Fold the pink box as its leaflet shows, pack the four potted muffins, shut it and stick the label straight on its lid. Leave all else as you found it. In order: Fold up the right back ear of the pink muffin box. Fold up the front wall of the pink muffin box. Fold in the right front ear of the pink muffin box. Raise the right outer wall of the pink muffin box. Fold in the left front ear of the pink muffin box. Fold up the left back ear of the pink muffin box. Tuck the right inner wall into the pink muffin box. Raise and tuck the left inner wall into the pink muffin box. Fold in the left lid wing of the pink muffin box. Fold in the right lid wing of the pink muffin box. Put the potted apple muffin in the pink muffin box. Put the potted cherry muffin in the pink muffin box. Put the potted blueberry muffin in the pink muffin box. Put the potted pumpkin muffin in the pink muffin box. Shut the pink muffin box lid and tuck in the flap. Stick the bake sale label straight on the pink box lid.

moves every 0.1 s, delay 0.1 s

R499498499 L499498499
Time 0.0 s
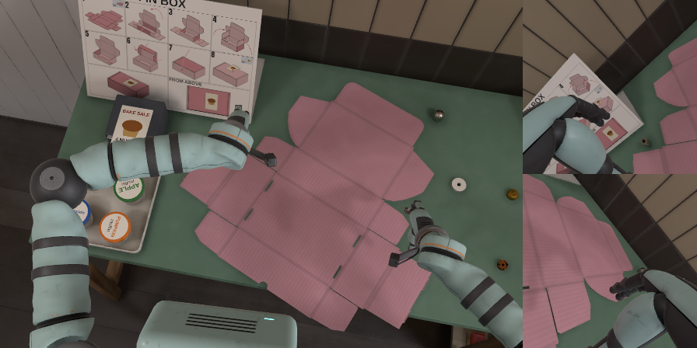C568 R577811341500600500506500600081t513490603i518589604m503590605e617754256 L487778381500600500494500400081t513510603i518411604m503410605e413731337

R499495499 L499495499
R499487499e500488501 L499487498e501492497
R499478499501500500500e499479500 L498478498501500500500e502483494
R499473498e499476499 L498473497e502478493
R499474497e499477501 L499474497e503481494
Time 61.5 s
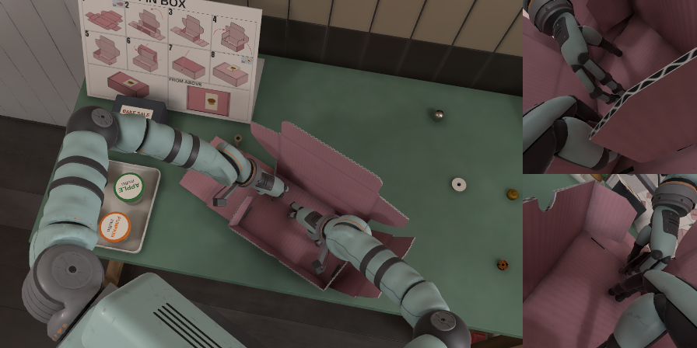C568 R522831349499600502435498576080t512494603i518586605m503587605e570749279 L504829371507597522403501525000t515464602i516454604m503455605e421743370

R500513499 L499510503i500513494
R500513499t498505501
hold
hold
R501502497499502500500t498504500i500502499m501504501 L500510503
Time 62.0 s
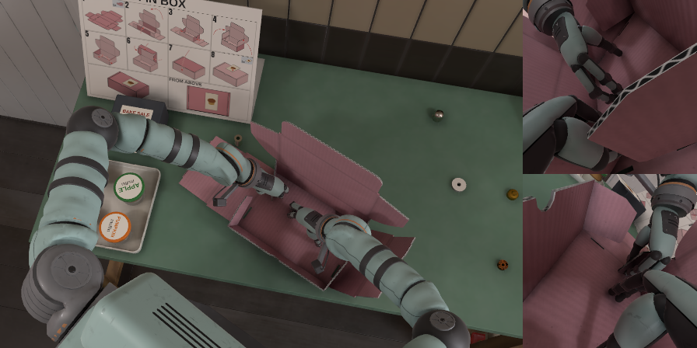C568 R522831349499600502436498576081t512493603i518586605m503586605e570749279 L504830371507597522403501525000t515465602i517455604m505456604e421743370

R502490496499504500500t498502500i500504499m501507502 L499511503
R503471497499507501500m501505501 L498511503
R503456496500509501500t502494500m500501500 L498511502
R503453495502511500500t502494500m499498499
R503456496503512501500m499497499
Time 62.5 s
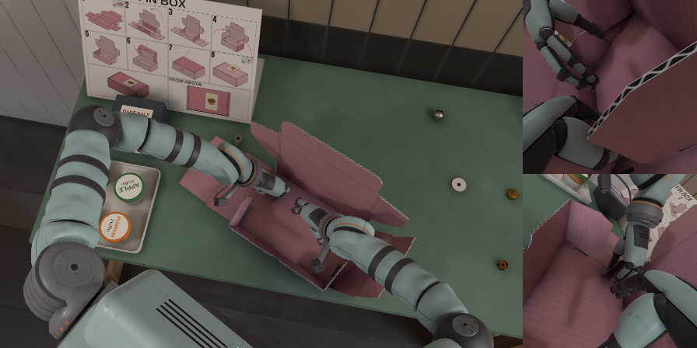C568 R524815346499600503448497585081t511491604i518590604m504591606e578740274 L504830371507597522403501525000t515465603i517455604m505456603e421743369

R502466498506513502500
R501475500509513502500 L498511502
R501482501511513502500
R501487502511513502500
R501490503512512502500 L497511502
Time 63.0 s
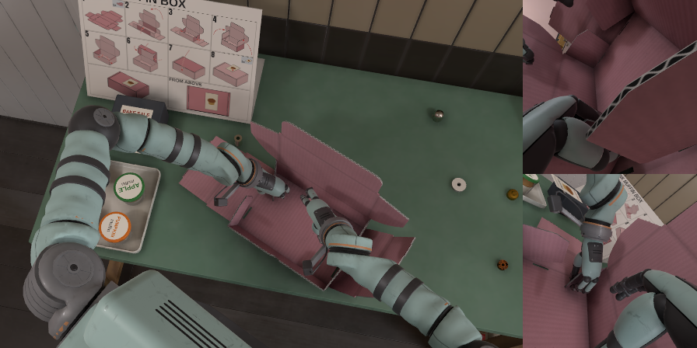C568 R525801346498598520471480594081t512489603i518589604m503589605e583747264 L504830371507597521403501525000t515465603i517455604m505456603e421744369

R500491503512512502500
R499492502512512502500
R499493503513512502500
R500493503513512502500 L498511502
R500494503512511501500
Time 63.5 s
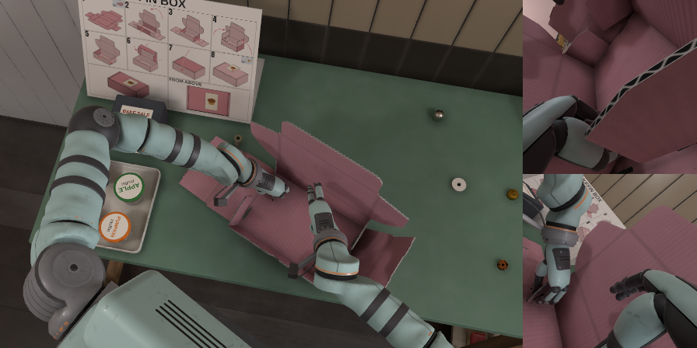C568 R525796348502590543493457590081t512489603i518589604m503590605e578764256 L504830371507597521403501525000t515465603i517455604m505456603e421744369

R500494504512511501500e484526491
R501493506512512502500e483524493
R505492511511511502500e484519497
R509493517509509501500e488511503 L498512502
R512497520506505500500
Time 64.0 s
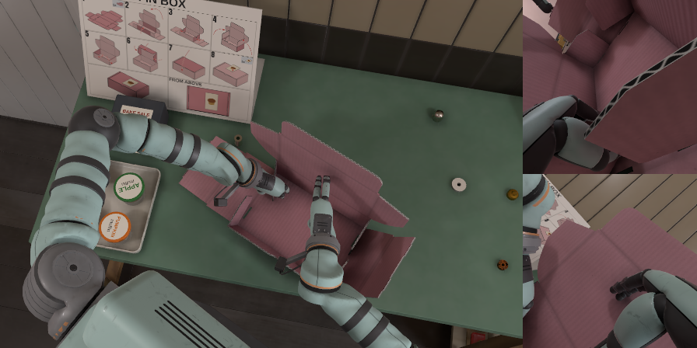C568 R528792353510580559512440579081t512489603i518589604m503589605e570774253 L504830371507597522403502525000t515465603i517455604m505456603e421744369

R513500521
R513502520500500500500
R514502515499499500500m500502500
R520500494498495501500m500504499
R526497470497491503500e535475467
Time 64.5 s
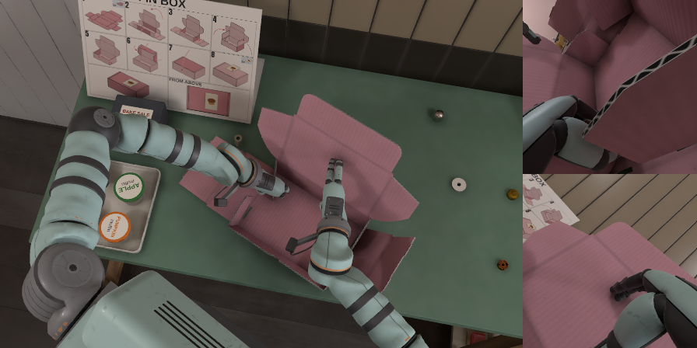C568 R536792359508579560511439579081t512489603i518589604m504588605e574770254 L504830371507597521403502525000t515465603i517455604m505456603e421744369

R529496458496489504500m499504499e539467456 L498511502
R529496456496488503500m498503500e534464453
R528497457496488503500e527463453
R527497457496489503500m499500500
R525498456496491504500m500498500 L497512502
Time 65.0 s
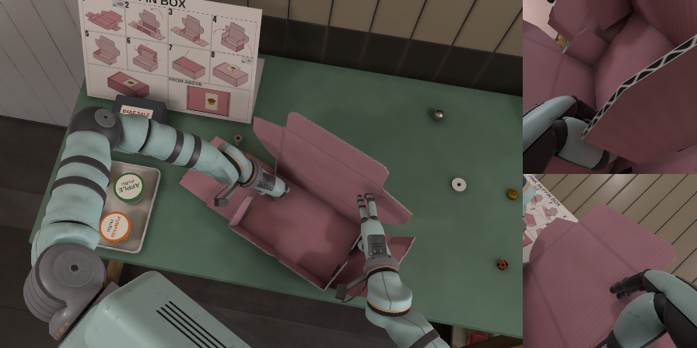C568 R551791335492583555497444583081t512489603i518589604m503592605e590752229 L504831371507597521403501525000t515465603i517455604m505456603e421744369

R524501455497494505500
R523505455499500506500
R521509455500505507500
R518511455501509507500
R516513456502512507500
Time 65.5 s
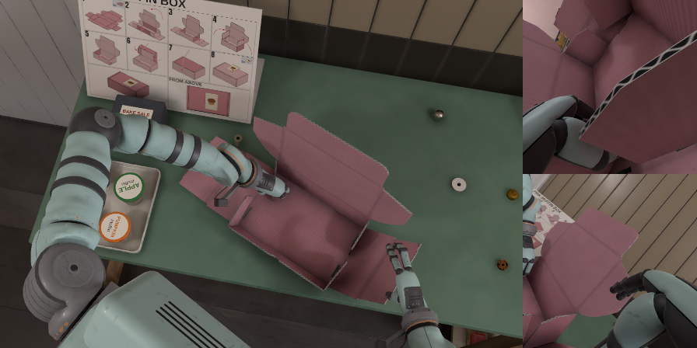C568 R563794310484582555506445583081t512489603i518589604m503590605e586749200 L504831371507597522403501525000t515465603i517455604m505456603e421744369

R513515459503514507500
R508516465504516506500
R500517476505517504500
R494517486507517501500
R489517493508517500500
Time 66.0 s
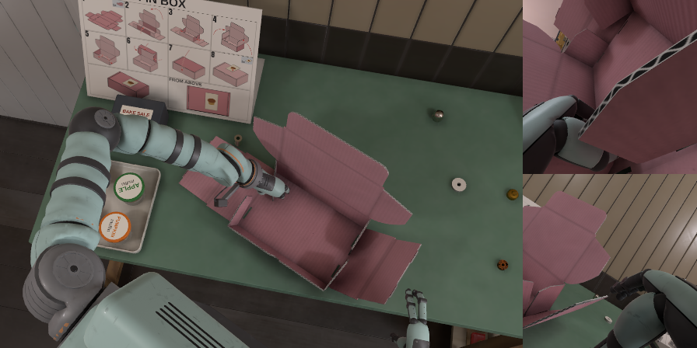C568 R566802294492576565531440574081t512489603i518589604m503590605e567762180 L504831371507597522403501525000t515465603i517455604m505456603e421744369

R487517497507517500500e428546495
R487516499507516499500e420541504
R487516499507515499500e409535513 L498512502
R489513499506513499500e417525519
R492509500504510500500e437514520
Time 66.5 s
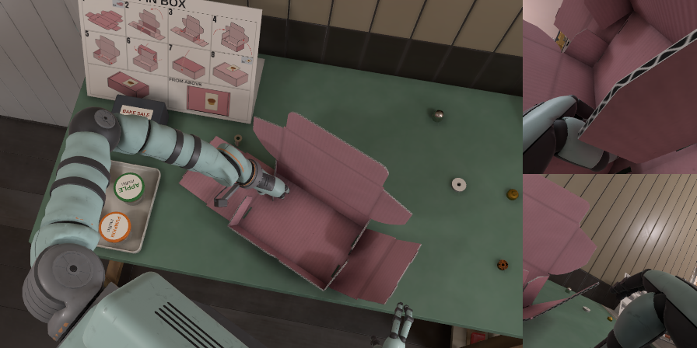C568 R561811292514566574550431552081t512489603i518589604m503590605e524786179 L504831371507597522403502525000t515465603i517455604m505456603e422744369

R496505501
hold
R501500502500500500500
hold
hold
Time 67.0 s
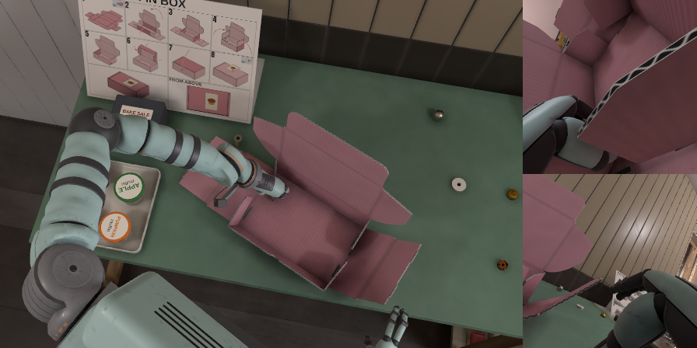C568 R559813292519564575553429547081t512489603i518589604m503590605e507790184 L504831371507597522403501525000t514465603i517455604m505456603e421744369

hold
hold
R501500503
R502500505
hold
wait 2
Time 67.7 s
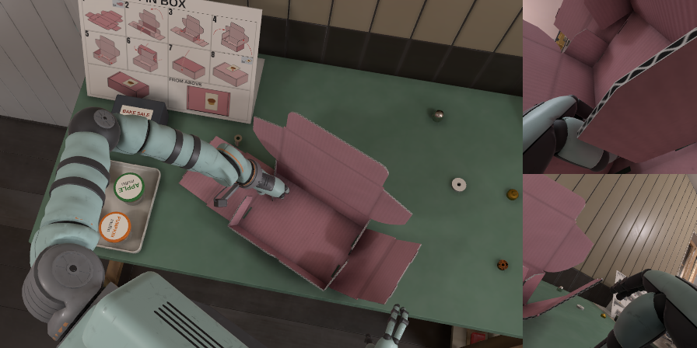C568 R559813292519564575553429547081t512489603i518589604m503590605e508790185 L504831371507597522403502525000t515465603i517455604m505456603e421744369

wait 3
R488499511e498501503
R475498520e495503507
R470497522e494504509
R471497522e494504509
R475496519498500497500e502504507
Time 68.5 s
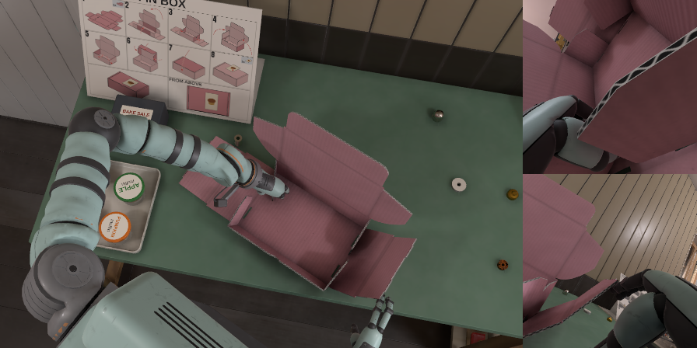C568 R549812300519563575553429547081t512489603i518589604m503590605e505792189 L504831371507597522403502525000t515465603i517455604m505456603e421744369

R479496516496500494500e509504505
R481497515495500493500e508504506
R482497515495500492500e507505508
R482497515495500491500i501499500e508506510
R481498515494500491500e508506511
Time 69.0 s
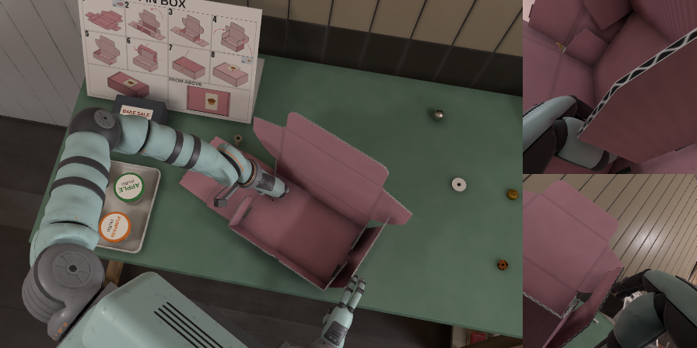C568 R537810308528566570544426551081t512489603i517590604m503590605e509794193 L504831371507597522403502525000t515465603i517455604m505456603e421744369

R481498516494500491500e508506514
R483499514494500491500e507506514
R490499509496500494500e504504509
Re502501503
hold
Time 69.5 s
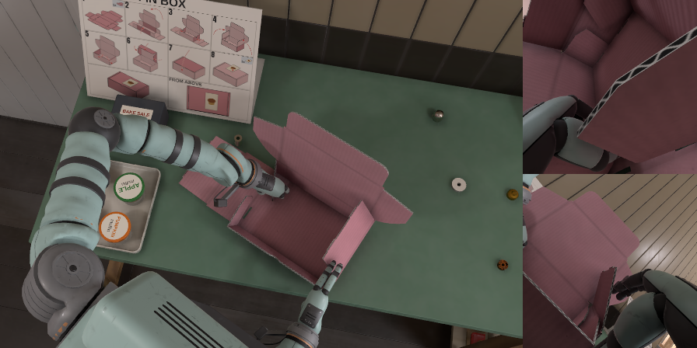C568 R530809313538567564534426557081t512489603i517589604m503590605e511797198 L504831371507597522403502525000t515465603i517455604m505456603e421744369

hold
R501502502506500497500t500506501i501495502m501497500
R500504502511500493500t500509501i501492501m501494500
R499504502513499492500
R501503503512498493500m500494500
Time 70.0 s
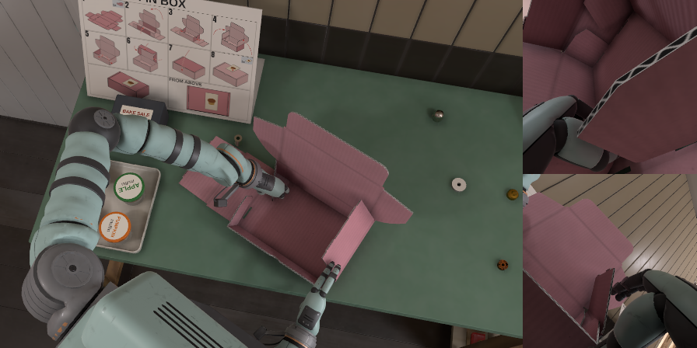C568 R530810313543554572527416546075t512497604i517584605m504586605e515797198 L504831371507597522403502525000t515465603i517455604m505456603e422744369

R506500509505497497500t500504501i500496501m500497501
R510498516498495501500t501500500m500496500
R510497517492493504500m500498500
R507497514490492505500t500499500i501499500
R503498510490490504500
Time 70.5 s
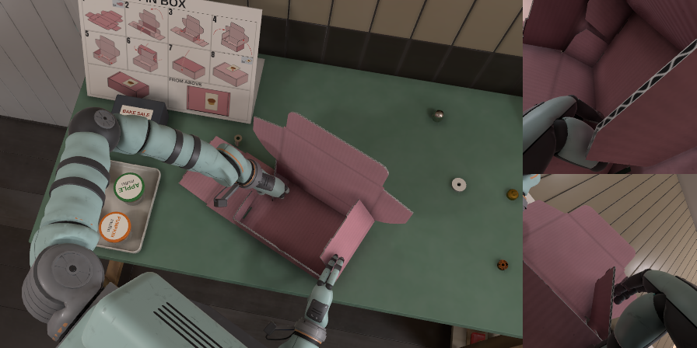C568 R533809319534557574524418552071t513497604i517581605m504581605e519798202 L504831371507597522403502525000t515465603i517455604m505456603e422744369

R501499508491488503500i502499500
R500500507491488503500
R500501507490488503500t500503500
R500501507490488503500
R500502507490488502500t501504501i502501500
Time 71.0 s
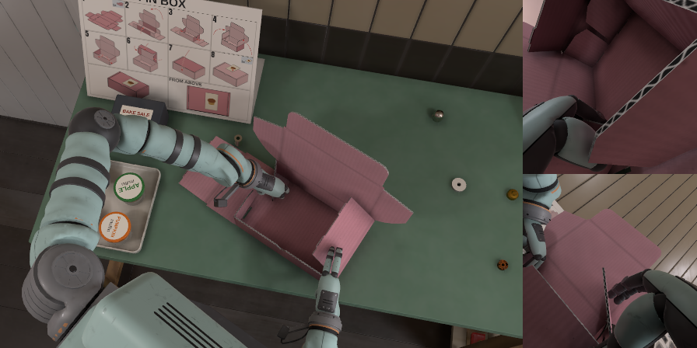C568 R533810322515571569515429569072t512496604i518580605m504581605e539795204 L504831371507597522403501525000t515465603i517455604m505456603e422744369

R500503506488489502500
R500505506487490502500t501504501
R499506507486490501500t500504501
R499506507486491500500
R500506506486493500500
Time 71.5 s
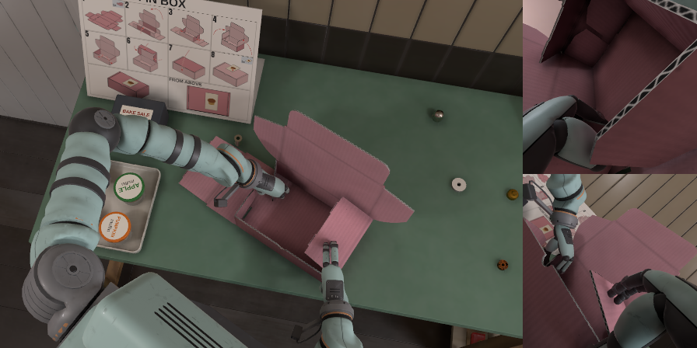C568 R532812323501585553502447585070t513498605i518581605m504581605e562786214 L504831371507597522403501525000t515465603i517455604m505456603e421744369

R500507506486494500500
R499508506486495500500
R499509506485496499500
R500512506483499499500t499501499
R502514506482502499500i499500500m500498501
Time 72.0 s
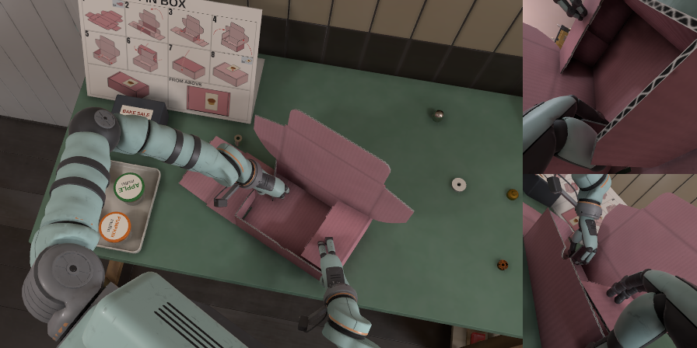C568 R531815325498594533494467594070t513499605i519581605m504582605e571780224 L504831371507597522403501525000t515465603i517455604m505456603e421744369

R503513504483503499500t499500499
R502509503485503500500m499497501
R502506499490498500500e508490514
R501503496494492499500t499499500m499496501
R501502494496489499500
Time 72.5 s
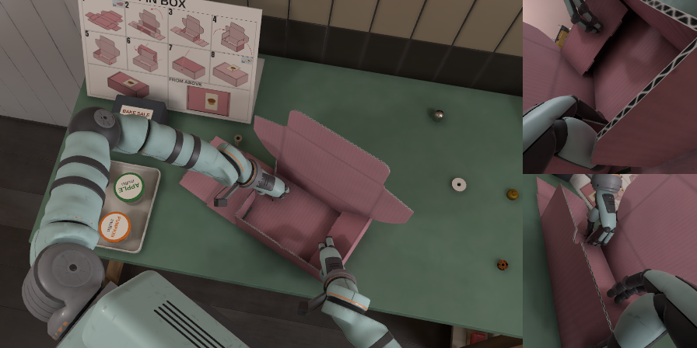C568 R531820324500600508492492599070t513499604i518581605m503583605e576774236 L504831371507597521403502525000t515465603i517455604m505456603e421744369

R501501494496488500500t500499500m500495500
R502501496497488500500m500494500
R503501497497488500500m500494500
R503501497497488500500m500494500
R504501500498489500500
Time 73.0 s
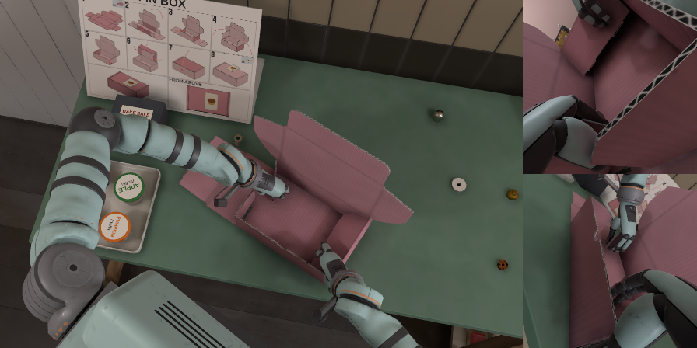C568 R532821321499600503469497595071t512498604i518581605m503582605e582766238 L504831371507597521403502525000t515465603i517455604m505456603e421744369

R508502508499494500500m500494500
R512502515499500500500
R509501513
R504500506
Rm499499500
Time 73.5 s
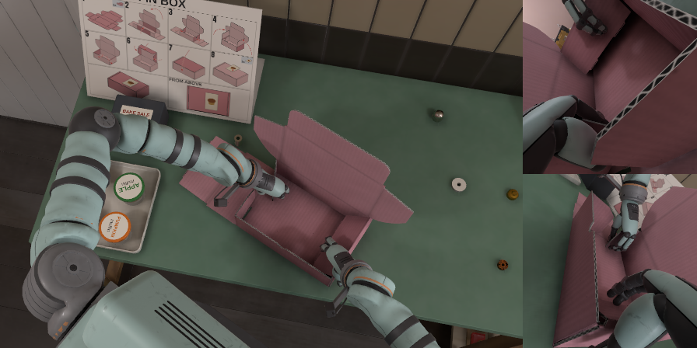C568 R536822325499600502465497594069t512498604i518581605m504578605e583763242 L504831371507597521403502525000t515465603i517455604m505456603e421744369

hold
R501500501500499500500t500505500i500497500m499498500
R503502504500493500500t500507500i500491500m499499500
R505503506500487500500i500488500
R506502507500486500500t500506500i500495500
R506502508500488500500t500506500i500495500
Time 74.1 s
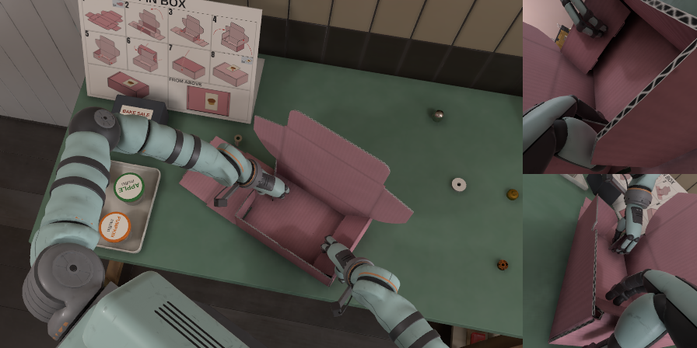C568 R537822326499600503455497589059t513504604i518573605m504578605e584760244 L504831371507597522403502525000t515465603i517455604m505456603e421744369

R505502508500490500500t500508500m500497500
R505501507500490500500
R505502506499490500500t500507500i499495500m500495500
R504503507499490500500i499494500m500495500
R504503507499490499500t500504500
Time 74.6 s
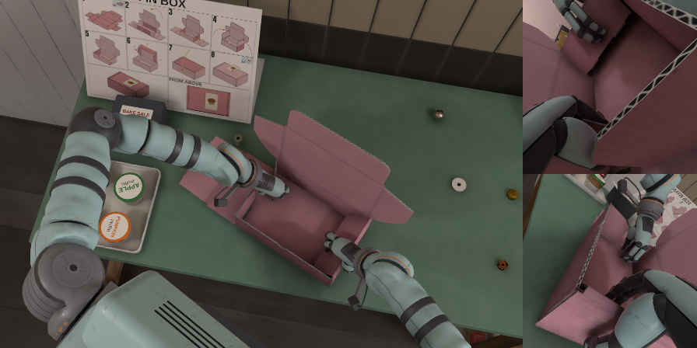C568 R540823329498600503437497578048t513513604i519570605m504575605e585755250 L504831371507597522403502525000t515465603i517455604m505456603e421744369

R504504507499490499500t500496500i499500500m500495500
R505508509498488498500t500495500i499502500
R505510511498486498500
R504507507499491499500
R501502503
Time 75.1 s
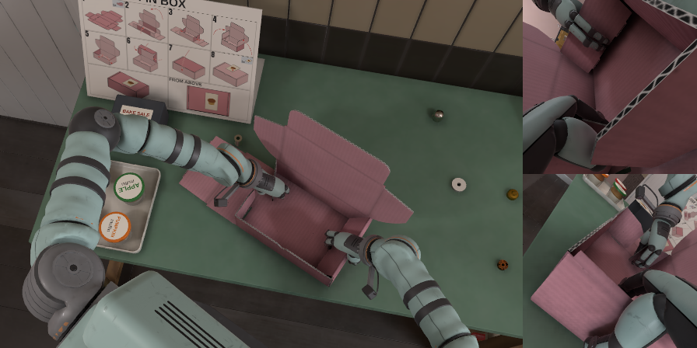C568 R542827334500600500420500560046t513511604i517569605m504570605e581757258 L504831371507597521403502525000t515465603i517455604m505456603e421744369

hold
R500500501
R501500501500500500500t500505500i500498500m500498500
R502500503t500508500i500495500
R503501504501500501500
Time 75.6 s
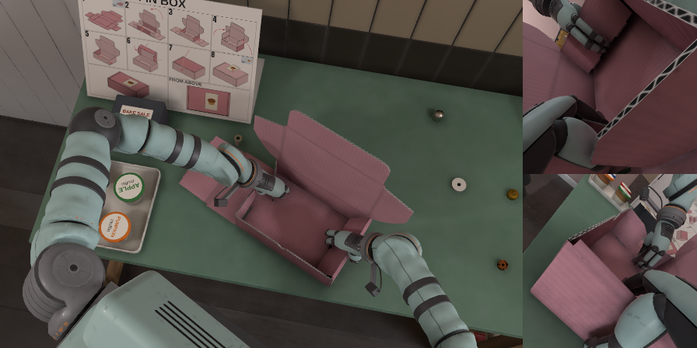C568 R542827334500600500420499560045t513512604i517569605m504569605e581757258 L504831371507597521403502525000t515465603i517455604m505456603e421744369

R504500502501500502500i500495500m500496500
R504500501501500502500t500504499i500494499m500495499
R503499500501500502500t500505499i500493499m500494499
R502499499501500502500t500507499
R502499499501500501500t500508499i500494499
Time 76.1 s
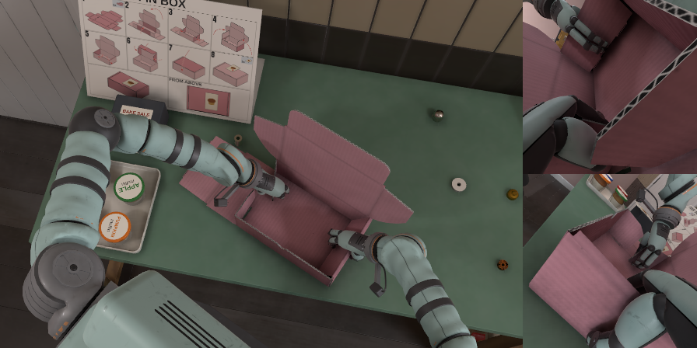C568 R544827335496600503420495559033t513519604i518564605m504565605e581759256 L504831371507597521403502525000t515465603i517455604m505456603e421744369

R502498499501500501500t500508499i500493499m500496500
R502498499501500502500t500508499i500492499m500495500
R502499499501500502500t501509498i500492499m500495500
R502498499502500502500t501510498i500492499m500495499
R502498500t501511497i500491498m500494499
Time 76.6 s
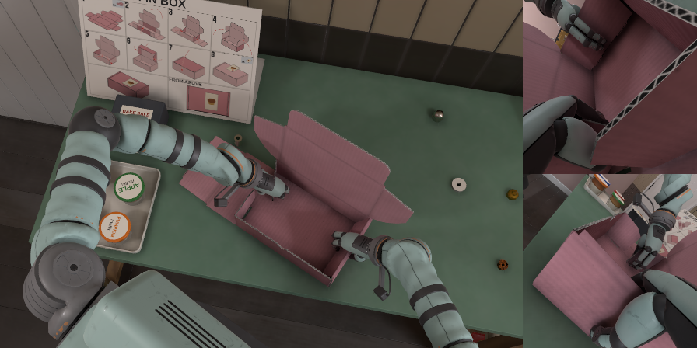C568 R545827334493600505420491559021t513526603i518558605m504560605e581760253 L504831371507597521403502525000t515465603i517455604m505456603e421744369

R501502500500500501500t501511497i500491498m500494499
R500505500500500501500t501512497i499490498m500494499
R500508501t501513496i499490498m500495499
R500510501t501514495i499490497m500495498
R499512501t501515495i500490497m500495499
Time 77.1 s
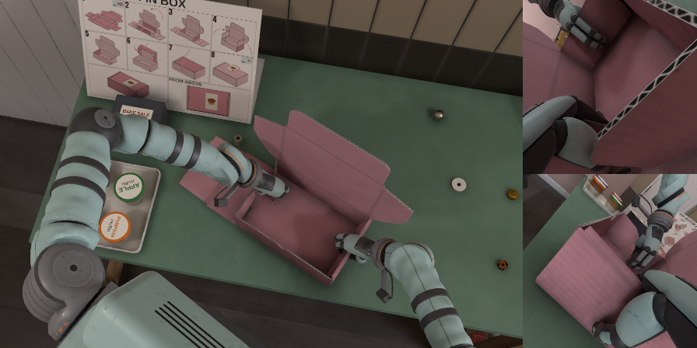C568 R546828333491599507420489559013t513529603i517554604m504555604e581762253 L504831371507597522403501525000t514465603i517455604m505456603e422744369

R499514501t502516494i500490497
Rt502517494i500490497
Rt502518493m500497499
L498513503
Rt502520492i499490497m500497499
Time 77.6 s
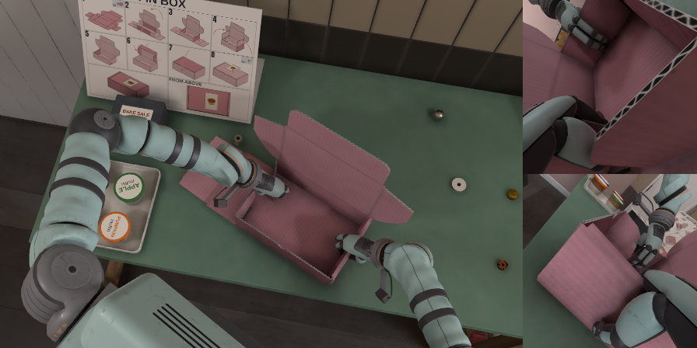C568 R546829333492599507420490559010t513529603i518551603m504552603e580762253 L504831371507597522403502525000t514465603i517455604m505456603e422744369

hold
Rt503521491i499489496m500496499
R500512501t503522490
Rt503523489i500488495m500496498
Rt503524489m500496498
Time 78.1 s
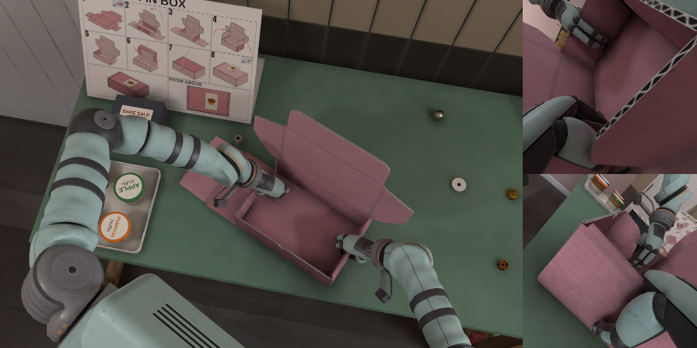C568 R546829333492600506420490559008t513530602i517550603m504551603e580762253 L504831371507597522403502525000t514465603i517455604m505456603e422744369

Ri500487495
R501511500t503525488m500496498
hold
hold
hold
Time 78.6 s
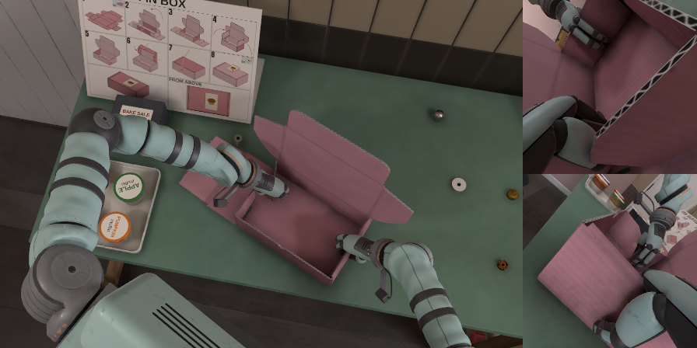C568 R546829333493600506420491560007t513530602i518549603m503551603e580761253 L504831371507597522403502525000t514465603i517455604m505456603e422744369

hold
R500511500t504528486i498485493m500495498
R500510500t504528485m500494498
hold
R500510500i501485493
hold
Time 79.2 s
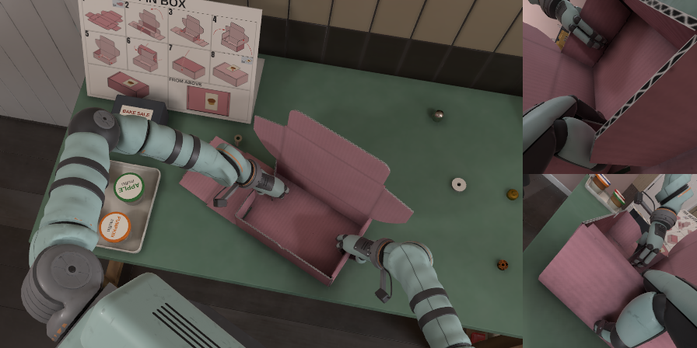C568 R546829333493600506420491559006t513531602i515549603m503550603e580761253 L504831371507597522403502525000t514465603i517455604m505456603e422744369

hold
R500509500t505530483i499484492
R500508500m501494497
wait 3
Rt503525488i498488495m500497499
Rt502518492i498493497m500499499
R500510500t501512496i499497499m500501500
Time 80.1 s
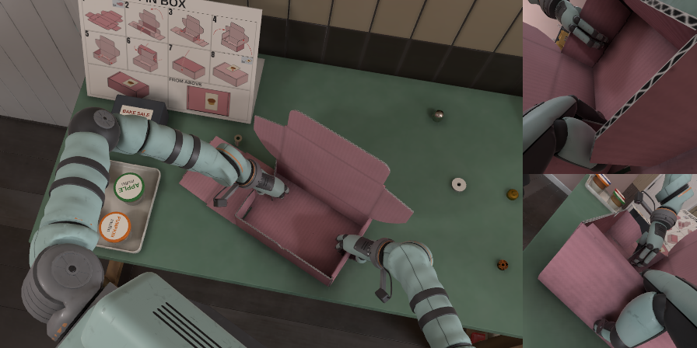C568 R546829333494600506420491559007t513531602i517549603m504550603e581761253 L504831371507597522403502525000t514465603i517455604m505456603e422744369

R500512500t501509497i500498499m500502500
R500514499t501507498i500499500m500502501 L499513502
R500516499t501505499i500501500m500502501
Rt501504499m500502501
R501515499t501504499i500501500
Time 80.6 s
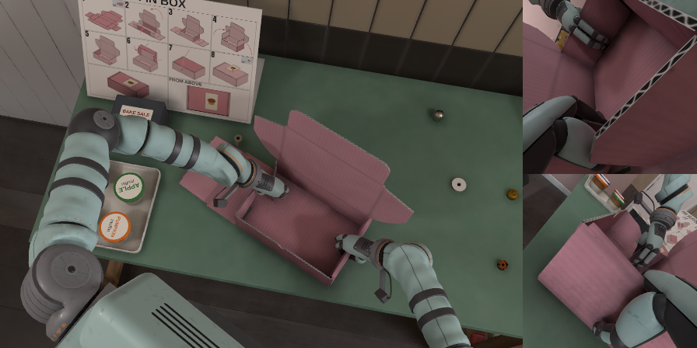C568 R545829333493600506420491560011t513528603i517551604m504553604e580762253 L504831371507597522403502525000t514465603i517455604m505456603e422744369

Rt501504499
hold
Rt500503500i500500501
hold
Rm500501500
